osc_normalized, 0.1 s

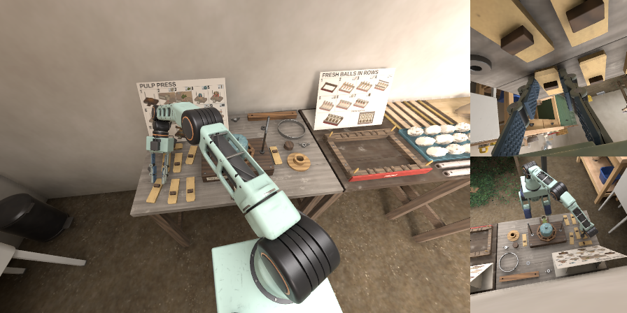R 449 376 25, -66 22 -72, -31 -95 -1, 35. Base. Camera -5 121 669, 62 -12 -78, -19 -98 0

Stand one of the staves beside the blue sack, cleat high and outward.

[0.001, 0.002, 0.018, 0.000, 0.000, 0.000, 0.62, 0.000, 0.000, 0.000]
